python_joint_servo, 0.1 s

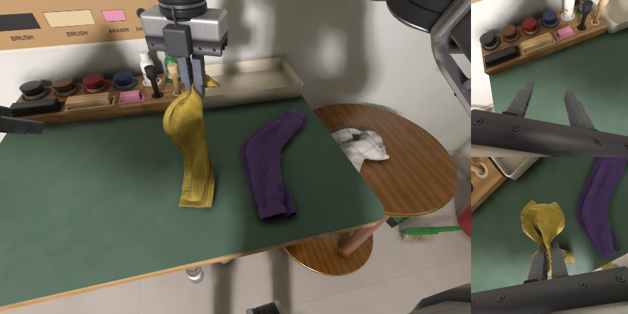R joints 105 17 -91 80 -76 95 89, 477 -43 930, 0 0 -100, -44 -90 0, 8. L joints 101 73 -95 123 -109 57 -162, 486 246 916, 64 -23 -73, -55 -81 -23, 52. Torso joints 278. Base. Head -15 48. Camera 116 -20 1149, 65 -17 -74, -26 -97 0
right.servo_j([1.833, 0.300, -1.594, 1.395, -1.332, 1.664, 1.557])
right.gripper.move(0.008)
left.servo_j([1.766, 1.277, -1.650, 2.155, -1.895, 0.999, -2.830])
left.gripper.move(0.052)
torso.move(0.278)
base.move(0.000, 0.000, 0.000)
head.move(-0.261, 0.839)

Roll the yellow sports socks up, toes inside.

right.servo_j([1.843, 0.300, -1.578, 1.391, -1.325, 1.685, 1.470])
right.gripper.move(0.006)
left.servo_j([1.738, 1.252, -1.644, 2.150, -1.983, 0.900, -2.836])
